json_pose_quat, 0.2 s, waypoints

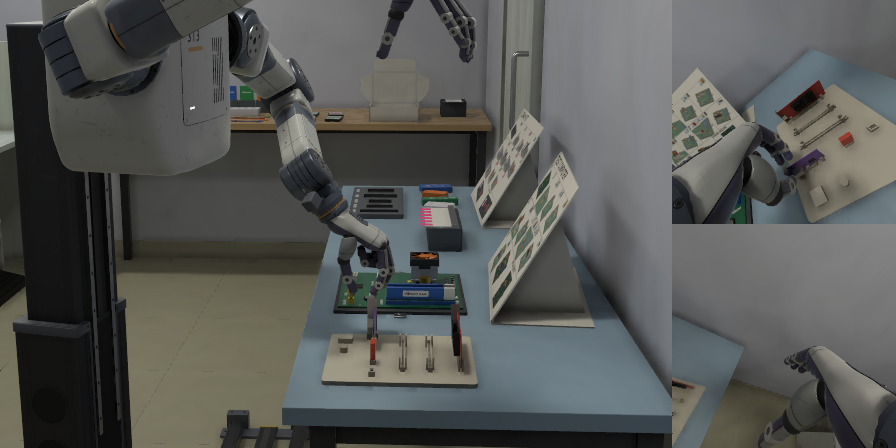R 451 17 1336, 0 0 -100, 100 0 0, 96, tips 15 -12 123, 21 106 124, 4 106 125, -13 107 122, -28 104 102. L 296 285 910, -1 0 -100, -97 -22 0, 22, tips 15 -27 124, 24 -63 125, 6 -64 125, -10 -40 66, -21 -39 59. Base. Camera 749 -1410 1431, -28 93 -23, 96 29 0
{"right": {"position": [0.451, 0.017, 1.336], "rotation": [0.000, 0.707, 0.707, 0.000], "gripper": 0.096, "thumb": [0.015, -0.012, 0.123], "index": [0.021, 0.106, 0.124], "middle": [0.004, 0.106, 0.125], "ring": [-0.013, 0.107, 0.122], "little": [-0.028, 0.104, 0.102]}, "left": {"position": [0.296, 0.285, 0.910], "rotation": [0.001, 0.782, -0.623, -0.003], "gripper": 0.022, "thumb": [0.015, -0.027, 0.124], "index": [0.024, -0.063, 0.125], "middle": [0.006, -0.064, 0.125], "ring": [-0.010, -0.040, 0.066], "little": [-0.021, -0.039, 0.059]}, "base": [0.000, 0.000, 0.000]}

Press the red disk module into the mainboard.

{"left": {"position": [0.316, 0.234, 0.913], "rotation": [0.001, 0.782, -0.623, -0.002], "gripper": 0.018, "thumb": [0.015, -0.030, 0.124], "index": [0.024, -0.064, 0.125], "middle": [0.006, -0.065, 0.125], "ring": [-0.010, -0.040, 0.067], "little": [-0.021, -0.039, 0.060]}}
